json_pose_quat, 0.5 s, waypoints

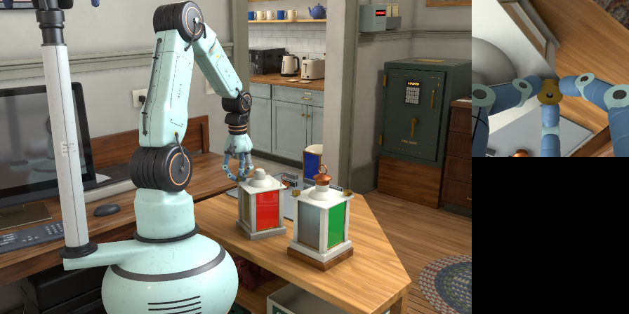R 275 -260 183, 0 0 -100, 83 56 0, 18, tips 0 -17 146, 15 9 145, -14 9 145. Base. Camera -1111 24 693, 94 -19 -30, -20 -98 -3
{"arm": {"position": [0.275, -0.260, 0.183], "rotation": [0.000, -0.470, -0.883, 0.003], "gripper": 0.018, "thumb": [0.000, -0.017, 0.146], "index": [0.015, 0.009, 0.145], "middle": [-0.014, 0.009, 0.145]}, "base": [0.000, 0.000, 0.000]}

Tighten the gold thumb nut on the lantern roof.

{"arm": {"position": [0.275, -0.259, 0.184], "rotation": [-0.003, -0.848, -0.530, 0.001], "gripper": 0.004, "thumb": [0.000, -0.003, 0.139], "index": [0.000, 0.000, 0.137], "middle": [-0.001, -0.001, 0.137]}}
